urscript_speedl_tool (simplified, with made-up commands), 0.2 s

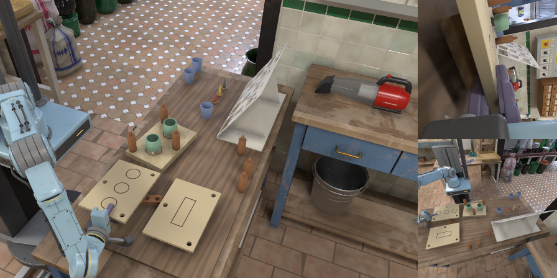R -274 992 720, 20 7 98, 3 -100 7, 10. Base. Camera 1049, 3 68 73, 100 -4 0

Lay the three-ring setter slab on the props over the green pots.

speedl(in_tool([0.013, 0.091, 0.004, -0.20, 0.09, -0.04]), a=5)
rq_move(255)
set_base([0.000, 0.000, 0.00])
